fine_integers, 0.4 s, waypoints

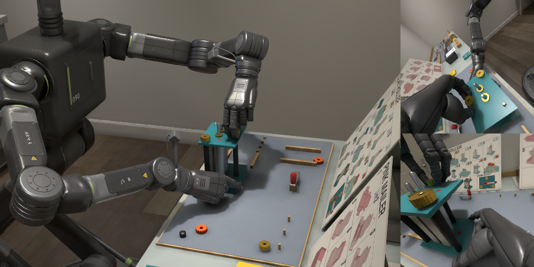R 490 -48 26, -1 77 -64, 100 1 0, 67, tips 16 -9 124, 16 101 125, 6 45 63, -10 43 56, -22 42 51. L 524 7 169, 0 1 -100, 4 100 1, 23, tips 15 -29 124, 24 -68 125, 6 -66 125, -10 -40 60, -22 -39 54. Base. Camera 895 -1253 821, -31 84 -45, 94 32 -6
48968,-4760,2603,-16901,-17140,-7901,6666,1581,-869,12392,1605,10084,12487,623,4509,6280,-984,4264,5583,-2179,4211,5073,52354,667,16862,-677,-31376,-149,2289,1549,-2898,12417,2412,-6821,12477,571,-6553,12507,-984,-3980,6027,-2173,-3940,5429,0,0,0

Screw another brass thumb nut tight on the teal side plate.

49007,-4753,2540,-16912,-17123,-7890,5202,1516,1678,12706,1600,7551,12764,626,4432,6345,-996,4290,5579,-2113,4130,5120,52107,729,16840,13505,-28349,-110,2561,1552,-2608,12409,2408,-6679,12576,571,-6800,12513,-983,-3980,6228,-2061,-3837,5650,26,-39,-5
